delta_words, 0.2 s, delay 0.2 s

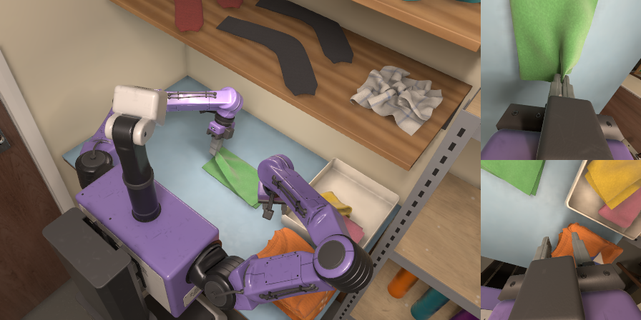R 145 1027 681, 10 99 10, 99 -9 -9, 42. L -49 1127 994, -25 92 -29, -59 -38 -71, 5. Base. Camera 1189, 3 76 65, 100 -4 0

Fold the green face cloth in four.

R right 0 L right 1 up 1 away 1 tipnear 1 tipleft 1 close 2 B500500500
